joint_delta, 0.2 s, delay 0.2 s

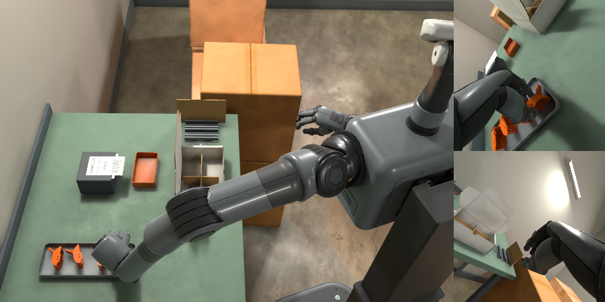R joints -7 36 -51 126 -19 -17 27, 420 36 205, 53 43 -73, 42 62 66, 14, tips 17 31 124, 25 62 124, 6 62 124, -13 40 67. L joints -35 96 -38 79 31 27 28, 255 680 44, -1 25 -97, -91 41 11, 19, tips 17 -30 123, 25 -67 124, 6 -64 125, -13 -40 65. Torso joints 812. Base. Camera -468 654 1332, 60 -24 -77, -35 -94 3

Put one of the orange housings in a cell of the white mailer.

R500501501500501501500499t500500500i500499500m500500500r500500499 L397569573552587511460485t501489497i500505499m500506498r500500496 B500500500
